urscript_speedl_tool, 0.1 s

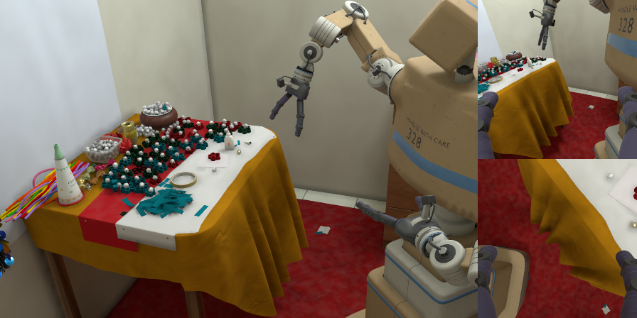R 94 693 1460, -39 90 -19, -47 -2 88, 126, tips 0 -74 146, 0 74 147. L 298 675 957, -23 7 97, 97 13 22, 126, tips 0 75 146, 0 -74 147. Camera 869, -4 49 87, 100 8 0

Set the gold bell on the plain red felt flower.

speedl(in_tool([-0.037, 0.001, 0.075, 0.00, 0.00, 0.00]), a=5) # right
rq_move(0) # right
set_thumb([0.000, 0.000, 0.000]) # right
set_index([0.000, 0.000, 0.000]) # right
speedl(in_tool([-0.084, 0.010, 0.005, 0.00, 0.00, 0.00]), a=5) # left
rq_move(0) # left
set_thumb([0.000, 0.000, 0.000]) # left
set_index([0.000, 0.000, 0.000]) # left
